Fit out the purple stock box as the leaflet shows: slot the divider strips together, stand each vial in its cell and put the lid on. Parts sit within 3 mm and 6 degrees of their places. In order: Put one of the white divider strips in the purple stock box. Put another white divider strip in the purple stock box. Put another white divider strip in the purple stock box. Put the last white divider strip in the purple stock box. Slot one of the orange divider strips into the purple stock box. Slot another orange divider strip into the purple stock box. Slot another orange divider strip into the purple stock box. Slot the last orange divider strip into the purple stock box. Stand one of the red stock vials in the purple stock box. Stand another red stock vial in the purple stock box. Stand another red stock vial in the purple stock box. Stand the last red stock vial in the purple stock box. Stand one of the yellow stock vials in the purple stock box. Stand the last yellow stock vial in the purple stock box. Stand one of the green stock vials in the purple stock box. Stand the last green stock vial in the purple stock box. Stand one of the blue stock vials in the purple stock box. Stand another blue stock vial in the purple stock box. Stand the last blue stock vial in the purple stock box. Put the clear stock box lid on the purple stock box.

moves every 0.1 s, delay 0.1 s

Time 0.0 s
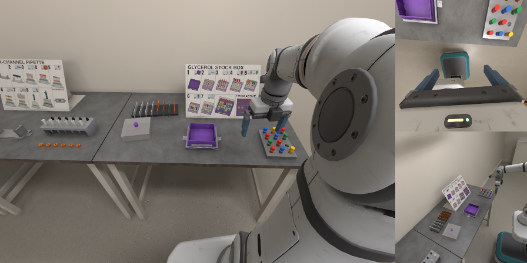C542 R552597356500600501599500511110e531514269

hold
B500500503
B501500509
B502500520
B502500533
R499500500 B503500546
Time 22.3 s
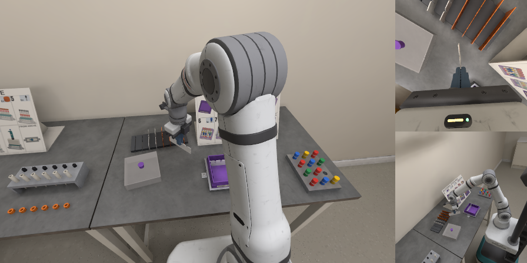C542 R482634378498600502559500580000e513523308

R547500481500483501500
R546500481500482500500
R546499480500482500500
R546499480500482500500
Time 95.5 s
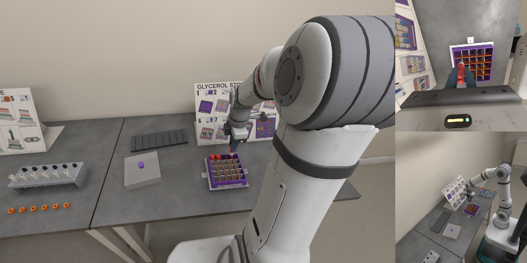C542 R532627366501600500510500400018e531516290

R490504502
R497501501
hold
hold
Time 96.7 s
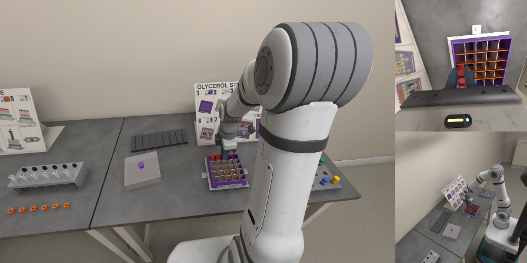C542 R527643367500600500510500400018e530519302

hold
R500501500499500500511
hold
hold
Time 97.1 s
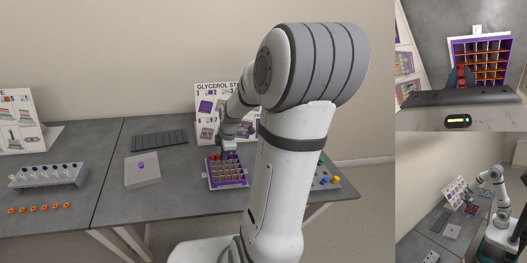C542 R527643367500600500510500400018e530519302

hold
hold
hold
hold
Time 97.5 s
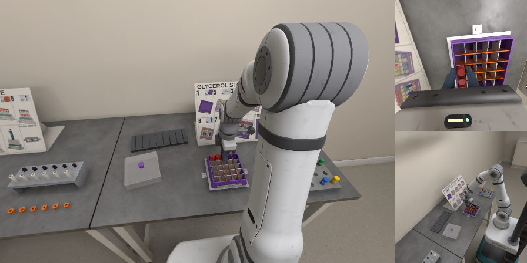C542 R527643367500600500510500400029e530519302

hold
R504492500
R512479501
R526475501
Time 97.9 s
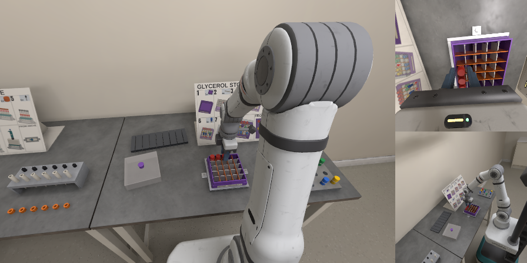C542 R529641367500600500510500400029e530519301

R542485502
R552495504
R555499504
R555500503
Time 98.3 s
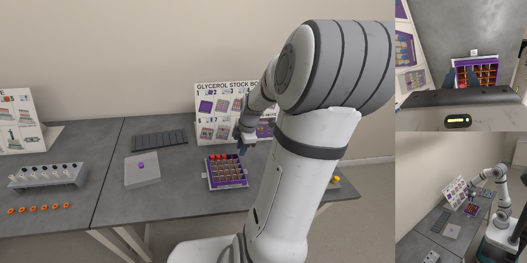C542 R547635368500600500510500400029e535518297

R555501503
R555501504
R555500503
R555500503
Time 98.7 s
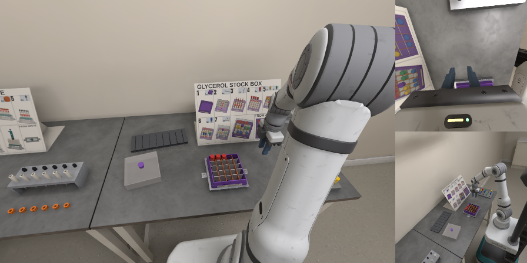C542 R571635369500600500510500400029e543520301

R555501504
R555501504
R555501504
R555500503
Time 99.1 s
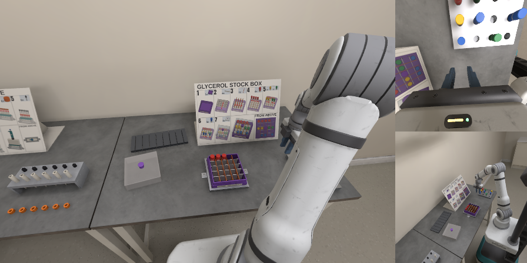C542 R595635371500600500510500400029e553524306

R555500503
R553501504
R550502504
R542504503
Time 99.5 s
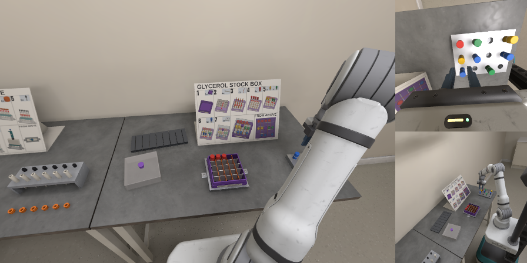C542 R619635372500600499510499400029e566530311

R531507502501500500500
R518507501
R507504500
hold
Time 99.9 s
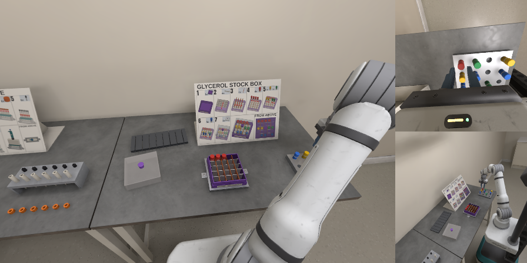C542 R630638372499600500509500400029e574535314

hold
hold
R500505500
R500511500
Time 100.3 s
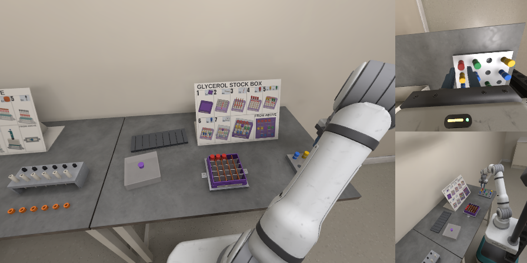C542 R631638372500600500510500400029e574536314

R501515500
R500514500500500500485
R500509500
R500504500
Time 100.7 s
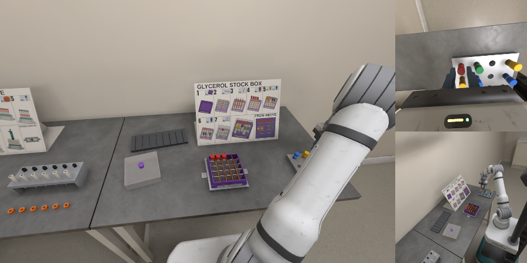C542 R631644372500600500510500400022e576537315

hold
hold
R500501500500500500495
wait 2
R500487500
R499472500
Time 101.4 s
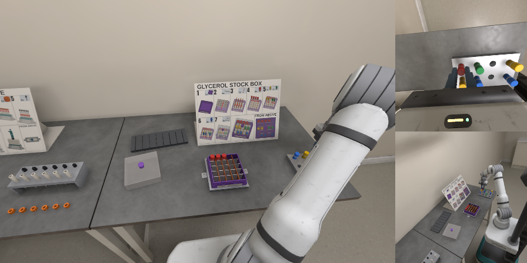C542 R631644372500600500510500400018e576538316

R492460499
R483459499
R467471498
R454486497
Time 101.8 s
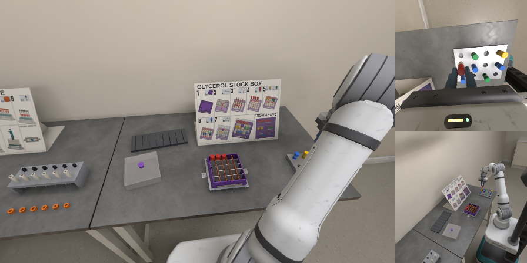C542 R625628372500600500509500400018e570532311

R448496497
R448499497
R448500496
R447500497
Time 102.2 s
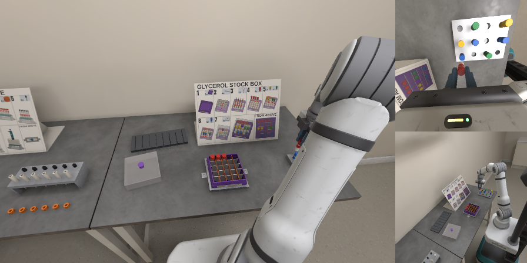C542 R603626371500600500510500400018e558524305

R447500497
R448499497
R448499496
R448500497500500500500
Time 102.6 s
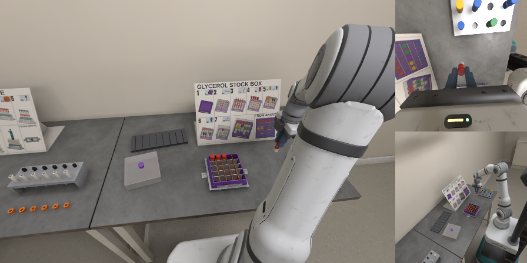C542 R580626370500600500510500400018e547520300

R448500497
R448500497
R448499497
R448499497
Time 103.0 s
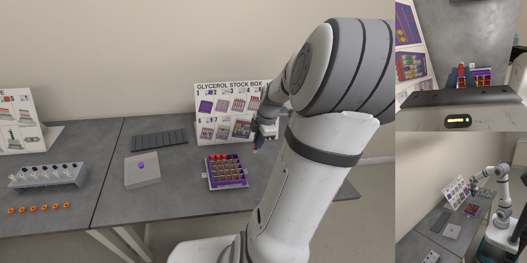C542 R557626369501600500510500400018e538517295

R452501497
R459502498
R470504499
R480506499
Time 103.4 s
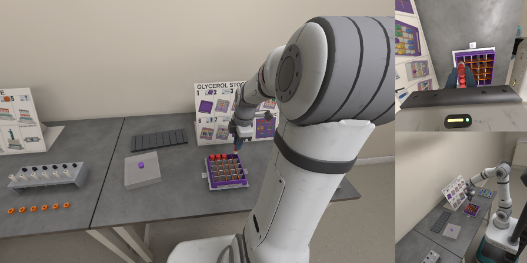C542 R537627368501600500510500400018e533516292

R491505500
hold
R500500500
hold
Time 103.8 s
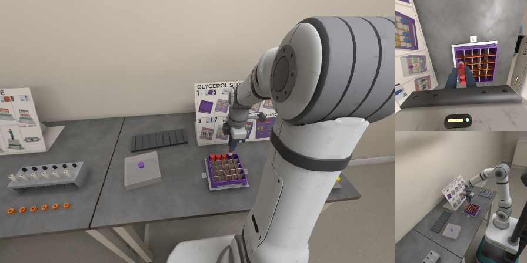C542 R534629368500600500510500400018e531516292

R500501500
R500508500
R499516500
R499525500
R500529500
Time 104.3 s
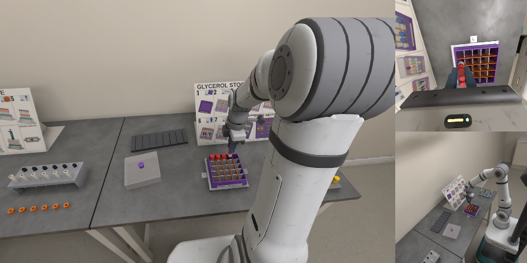C542 R533632368500600500510500400018e532517295

R501525500
R500516500
R500508499
hold
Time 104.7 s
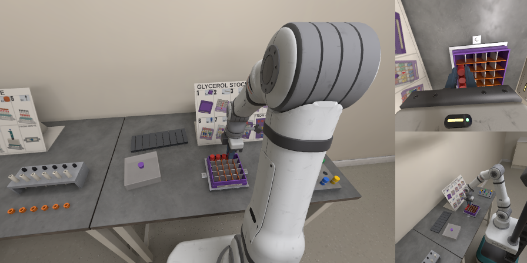C542 R533643368500600500510500400018e532519302

R500502500499500500500
hold
hold
R500502499500500500511
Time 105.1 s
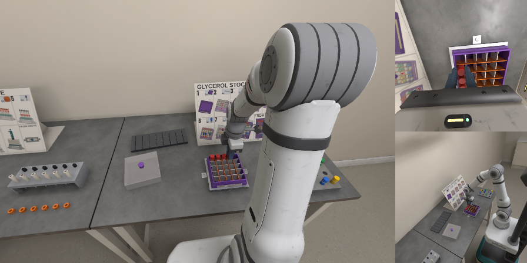C542 R533643368500600500510500400018e532519302

hold
hold
hold
hold
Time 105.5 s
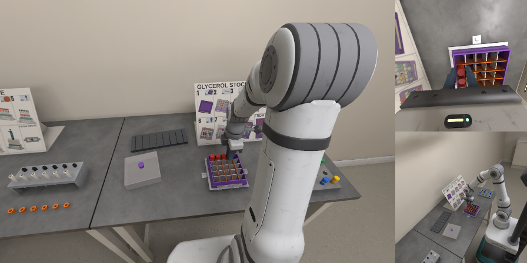C542 R533643368500600500510500400027e532519302

R500499500
R501497500
R508486498
R519475495
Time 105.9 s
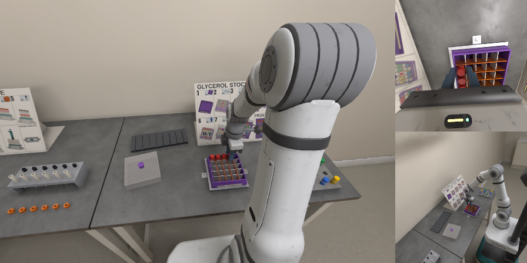C542 R534643368500600500510500400029e532519302

R534479490
R546491488
R552498487
R554500485
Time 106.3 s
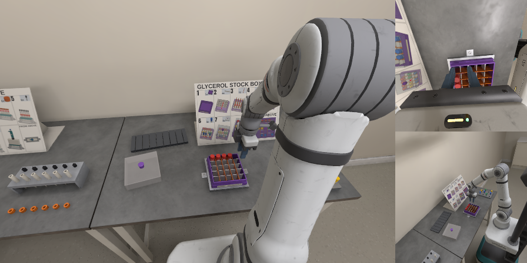C542 R547635364500600500510500400029e535517295

R554500485
R554500486
R554501486
R553501485
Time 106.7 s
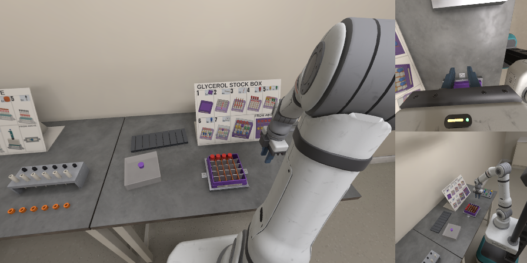C542 R570635358499600500510500400029e542517293

R553500486
R554500486
R554501486
R554501486
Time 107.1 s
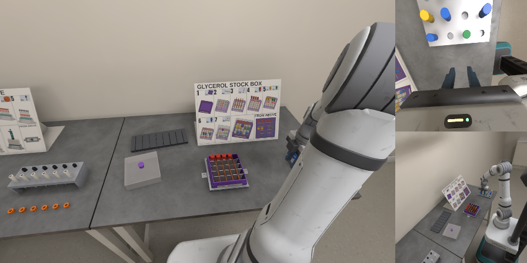C542 R593635351500600500510500400029e550519294

R554501486
R554501486
R551501487
R546502488
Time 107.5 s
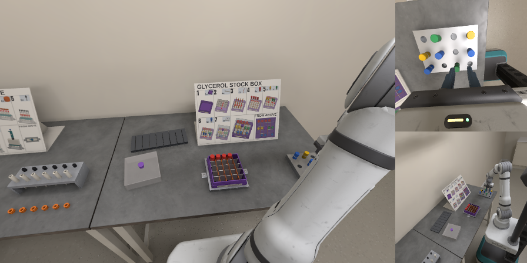C542 R617635344500600500510500400029e561522295

R536506491
R525509493500500500500
R513506497
R504502499
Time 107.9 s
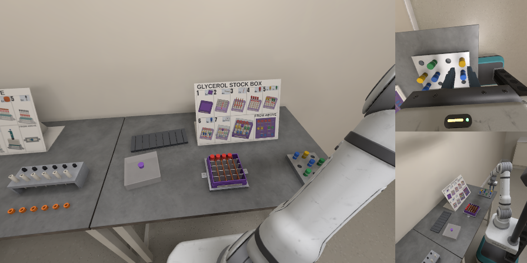C542 R633638340499600500510500400029e571526296

hold
hold
R500506500
R499511500
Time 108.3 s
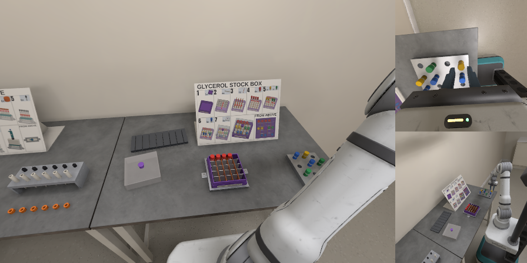C542 R634638340500600500510500400029e572527297

R500515500
R500514500500500500485
R500509500
R500504500
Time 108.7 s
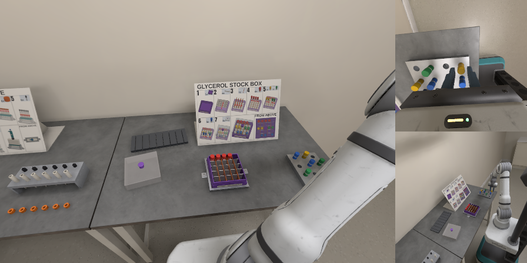C542 R634644340500600500510500400029e574528298

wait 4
R500500500500500500495
hold
hold
R500486500
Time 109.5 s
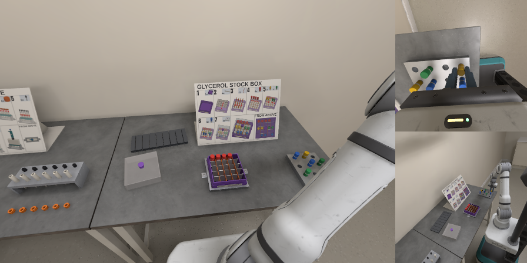C542 R634645340500600500510500400018e574529299

R498471500
R492461500
R483460502
R468472504
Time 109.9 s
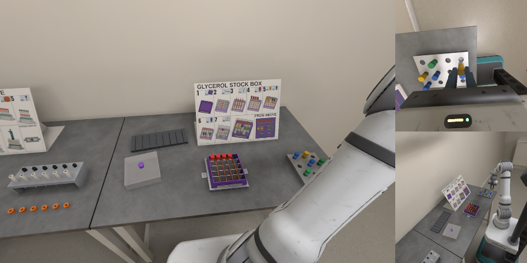C542 R631632340500600500510500400018e569525295

R455487505500500500500
R449497505
R448499505
R448500505
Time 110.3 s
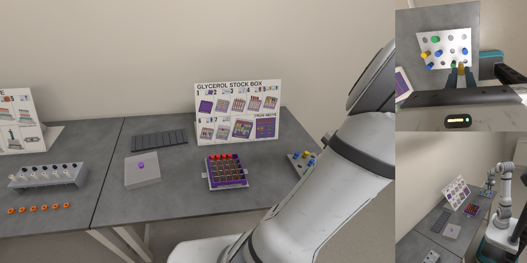C542 R612627342500600500510500400018e556519290

R449500506
R449500506
R449500505
R448499505
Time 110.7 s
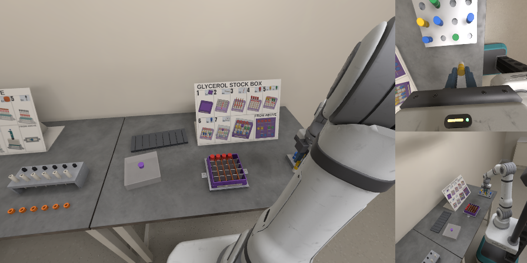C542 R589627345500600500510500400018e544516285

R448499506
R449500506
R449500506
R448500506
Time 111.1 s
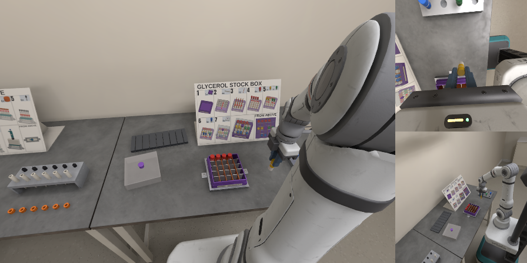C542 R567627347500600500510500400018e536514280

R448500506
R449500506
R449499506
R448499506500500500500
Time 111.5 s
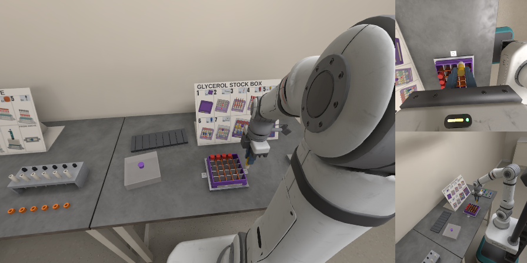C542 R544627350500600500510500400018e532514276

R449500506
R453501506
R460502506
R470504504
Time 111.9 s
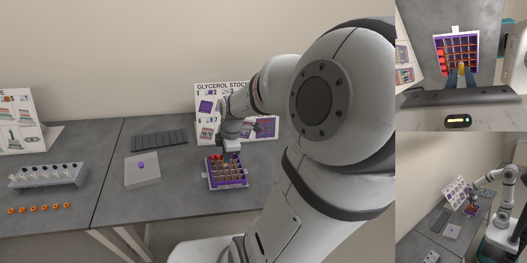C542 R523627352501600500510500400018e530514277

R481506503
R491505502
R497502501
hold
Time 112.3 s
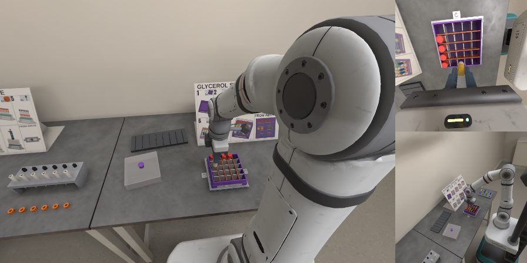C542 R516629353500600500510500400018e529514281

hold
R500508500
R499516500
R499525500
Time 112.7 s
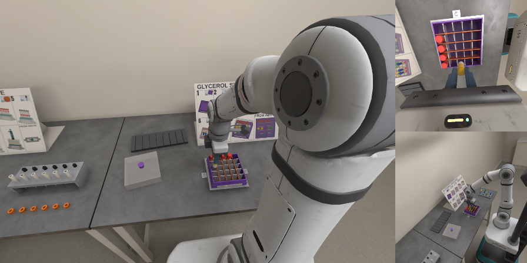C542 R516631353500600500510500400018e528514282

R500529500
R500525500
R500516500
R500507500
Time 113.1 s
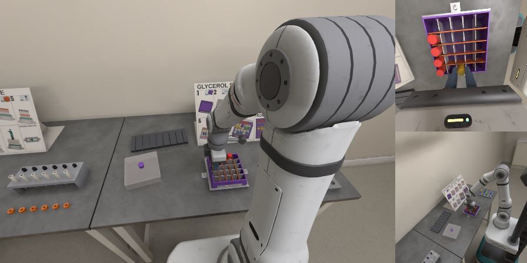C542 R516642353500600500510500400018e527516290

R500502500
hold
hold
R500501500500500500511
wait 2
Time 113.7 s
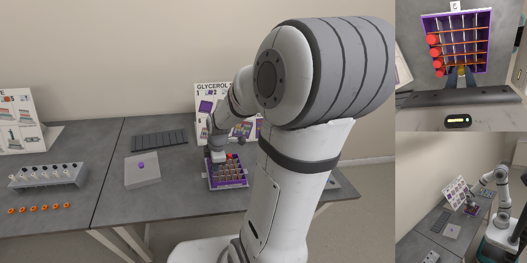C542 R516643354500600500510500400018e527516292

hold
hold
R500500500
R505492501
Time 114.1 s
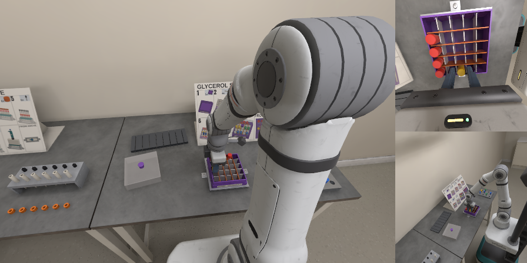C542 R516643354500600500510500400029e527516292

R513478502
R526475504
R542485508
R552495510
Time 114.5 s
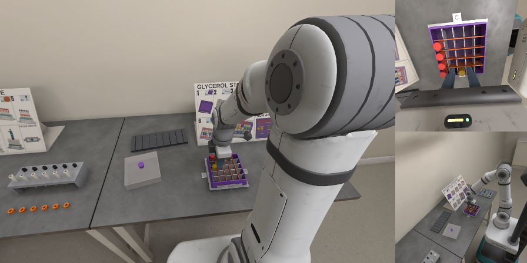C542 R522636355500600500510500400029e529515287

R555499510
R555500510
R555501510
R555501511
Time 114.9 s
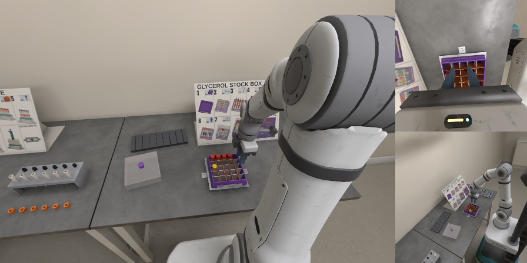C542 R545635359500600500510500400029e534516290

R555500511
R556501510
R556501510
R555501510500500500500
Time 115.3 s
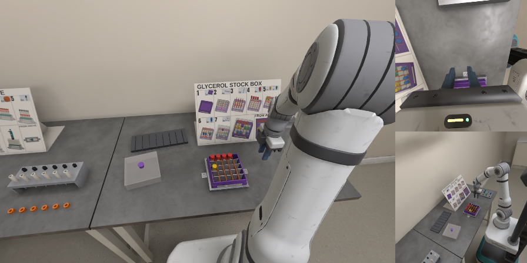C542 R569635363500600500510500400029e542518296

R555501511
R556501511
R555500511
R553500510
